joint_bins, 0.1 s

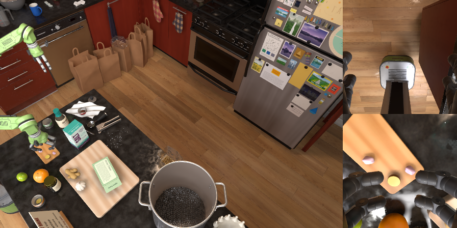R joints 50 -15 79 38 45 -126 29, 357 -528 79, 0 1 -100, 82 -58 0, 38, tips 19 -27 131, 18 27 131, -18 27 131, -18 -27 131. L joints -21 47 30 35 122 145 -126, 635 -17 220, 0 0 -100, 0 -100 0, 126, tips 18 74 147, 18 -74 147, -18 -74 147, -18 74 147. Torso joints 843. Base. Camera 396 -1518 1324, 43 43 -79, 73 -68 2

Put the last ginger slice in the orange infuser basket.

132 126 126 129 125 134 132 76 128 128 128 128 128 128 128 128 128 128 128 128 128 128 128 128 128 128 128 255 128 128 128 128 128 128 128 128 128 128 128 128 128 128 128 128
